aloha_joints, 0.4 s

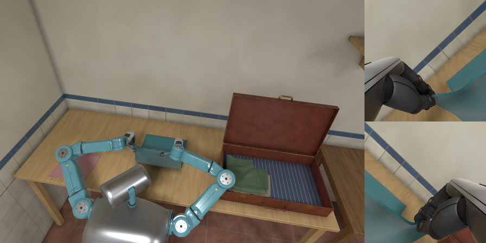R joints 139 43 -93 118 -112 82 -103, 569 -148 269, 30 0 -96, 96 0 30, 0, tips 10 38 124, 21 47 125, 7 53 126. L joints 132 42 -86 117 65 -87 76, 571 142 268, 29 0 -96, -96 0 -29, 0, tips 15 -42 124, 21 -52 126, 5 -41 122. Torso joints 158. Base. Camera -382 -257 1362, 74 7 -67, 15 -99 5
[2.311, 0.727, -1.499, 2.050, 1.137, -1.512, 1.321, 0.00, 0.015, -0.042, 0.124, 0.021, -0.052, 0.126, 0.005, -0.041, 0.122, 2.423, 0.748, -1.625, 2.059, -1.959, 1.433, -1.797, 0.00, 0.010, 0.038, 0.124, 0.021, 0.047, 0.125, 0.007, 0.053, 0.126, 0.158, 0.000, 0.000, 0.000]

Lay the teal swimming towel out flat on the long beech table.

[2.262, 0.756, -1.505, 2.163, 1.137, -1.543, 1.396, 0.00, 0.019, -0.075, 0.107, 0.019, -0.026, 0.113, 0.005, -0.035, 0.119, 2.385, 0.782, -1.639, 2.174, -1.960, 1.454, -1.716, 0.00, 0.019, 0.071, 0.107, 0.018, 0.027, 0.113, 0.005, 0.041, 0.119, 0.159, 0.000, 0.000, 0.000]
